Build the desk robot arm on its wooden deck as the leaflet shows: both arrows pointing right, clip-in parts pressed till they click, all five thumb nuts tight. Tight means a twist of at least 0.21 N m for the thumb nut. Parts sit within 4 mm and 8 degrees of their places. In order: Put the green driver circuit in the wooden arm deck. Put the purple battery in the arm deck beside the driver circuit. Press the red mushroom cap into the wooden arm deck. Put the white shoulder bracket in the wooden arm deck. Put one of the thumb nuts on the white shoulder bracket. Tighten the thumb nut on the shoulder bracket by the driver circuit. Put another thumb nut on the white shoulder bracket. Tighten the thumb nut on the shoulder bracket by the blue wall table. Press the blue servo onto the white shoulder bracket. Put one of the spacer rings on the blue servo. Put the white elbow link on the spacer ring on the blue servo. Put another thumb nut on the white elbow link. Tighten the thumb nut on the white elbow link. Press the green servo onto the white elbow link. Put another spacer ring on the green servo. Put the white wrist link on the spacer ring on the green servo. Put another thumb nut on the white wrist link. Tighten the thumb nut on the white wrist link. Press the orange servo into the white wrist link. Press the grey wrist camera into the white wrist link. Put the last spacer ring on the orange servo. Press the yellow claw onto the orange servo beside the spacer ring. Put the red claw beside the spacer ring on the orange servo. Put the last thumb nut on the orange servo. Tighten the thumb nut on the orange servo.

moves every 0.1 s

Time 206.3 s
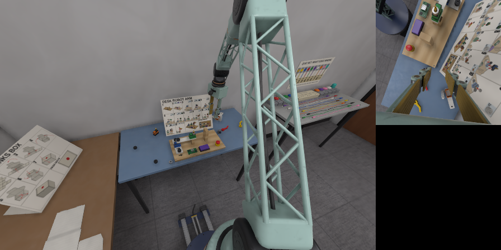C542 R555660466498600498442501581051e554497379

R541506549502489498500
R539506552503489498500
R536505553503490499500
R533506556502490499500
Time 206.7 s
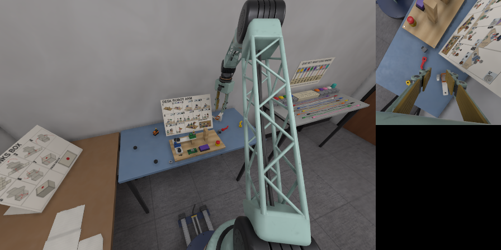C542 R572662488499600498430501571051e563513391

R528508557503490499500
R523514555503492499500
R519519551503493499500
R514534544503493499500
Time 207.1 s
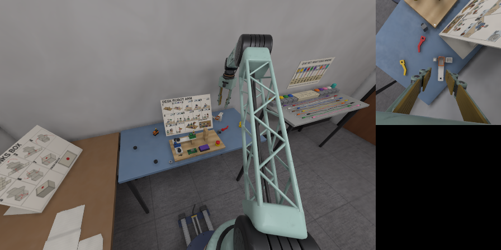C542 R582666510499600497422501562051e569538403

R511548534503493499500
R508554523503494499500
R504550512503496499500
R501535505504497499500
